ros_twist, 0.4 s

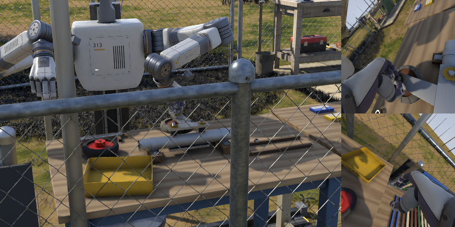R 604 -208 222, 0 0 -100, 100 -1 0, 48, tips 15 15 124, 24 78 125, 6 79 125, -10 40 66, -21 39 60. L 465 209 103, 0 0 -100, 81 -59 0, 6, tips 18 -31 106, 18 -60 108, 6 -44 74, -10 -40 66, -21 -39 59. Base. Camera 2090 -86 651, -94 16 -31, 17 98 -2

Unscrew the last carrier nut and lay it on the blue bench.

right_twist: {linear: {x: 0.000, y: 0.000, z: 0.000}, angular: {x: 0.00, y: 0.00, z: 0.00}}
right_gripper: {position: 0.049}
right_thumb: {thumb_x: 0.000, thumb_y: 0.000, thumb_z: 0.000}
right_index: {index_x: 0.000, index_y: 0.000, index_z: 0.000}
right_middle: {middle_x: 0.000, middle_y: 0.000, middle_z: 0.000}
right_ring: {ring_x: 0.000, ring_y: 0.000, ring_z: 0.000}
right_little: {little_x: 0.000, little_y: 0.000, little_z: 0.000}
left_twist: {linear: {x: 0.004, y: -0.002, z: 0.001}, angular: {x: 0.00, y: 0.00, z: 1.59}}
left_gripper: {position: 0.000}
left_thumb: {thumb_x: 0.001, thumb_y: -0.021, thumb_z: -0.008}
left_index: {index_x: 0.003, index_y: 0.018, index_z: -0.006}
left_middle: {middle_x: 0.000, middle_y: 0.000, middle_z: -0.010}
left_ring: {ring_x: 0.000, ring_y: 0.000, ring_z: -0.010}
left_little: {little_x: 0.001, little_y: -0.001, little_z: -0.009}
cmd_vel: {linear: {x: 0.000, y: 0.000}, angular: {z: 0.000}}
